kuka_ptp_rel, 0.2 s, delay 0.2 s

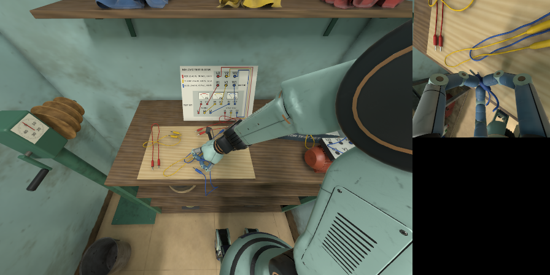R joints -18 11 133 66 28 59, 340 235 969, 11 51 -85, -16 -84 -52, 9, tips 0 -12 131, 12 5 133, -12 5 132. Torso joints 279. Base. Camera 47 210 1521, 60 -1 -80, -1 -100 0

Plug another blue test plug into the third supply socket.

PTP_REL {A1 -2.94, A2 -6.24, A3 -3.91, A4 -20.31, A5 4.71, A6 25.30}
GRIP(0.0)
